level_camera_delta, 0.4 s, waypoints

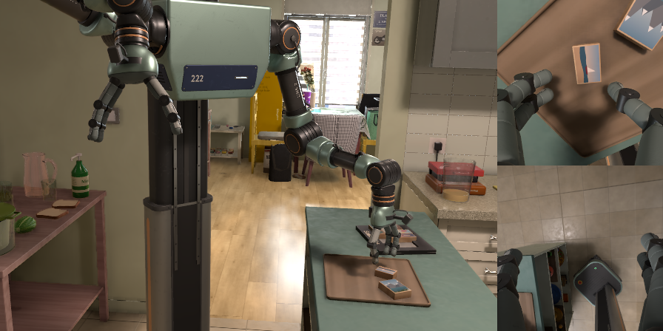R -196 146 876, 9 94 -32, -99 13 11, 126, tips 0 -75 146, 12 74 147, -12 74 147. L 392 555 1313, 7 100 -2, -70 4 -71, 61, tips 0 40 145, 12 -38 147, -12 -38 146. Base. Camera 619, 1 23 97, 100 -3 0

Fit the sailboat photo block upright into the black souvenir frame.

R500500500500500500500 L494511489503497508501t500500499i500499500m500500500 B500500500
